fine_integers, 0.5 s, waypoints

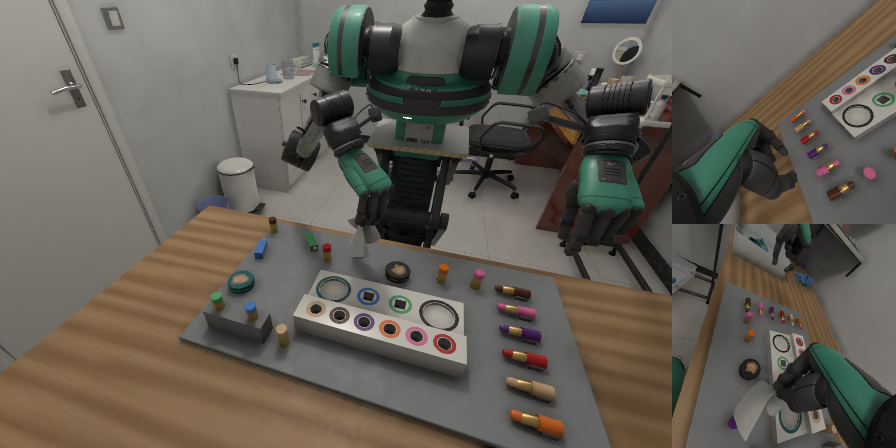R 420 -46 940, -1 -1 -100, 50 87 -1, 0, tips 12 41 124, 21 46 124, 4 50 125, -12 47 122, -28 49 110. L 440 285 977, -1 0 -100, -100 -1 1, 15, tips 15 -26 124, 15 -68 126, 6 -44 75, -10 -40 66, -22 -39 60. Base. Camera 928 51 1292, -77 -26 -59, -32 95 0
41953,-4566,93985,-8051,-30315,223,0,1161,4112,12355,2106,4638,12433,394,5028,12509,-1239,4740,12198,-2764,4936,10958,43969,28489,97672,22246,-22088,-86,1483,1488,-2583,12427,1505,-6752,12558,650,-4379,7453,-980,-4023,6587,-2159,-3907,5960,0,0,0

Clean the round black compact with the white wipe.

41494,1914,91031,-8037,-30319,221,0,2030,7914,10158,1808,2522,11257,509,3848,11878,-1236,4802,12191,-2747,5016,10955,43907,28495,97613,22191,-22217,8,1464,1530,-2618,12429,1559,-6745,12495,644,-4371,7484,-984,-4072,6576,-2132,-3974,5944,6,-55,-2
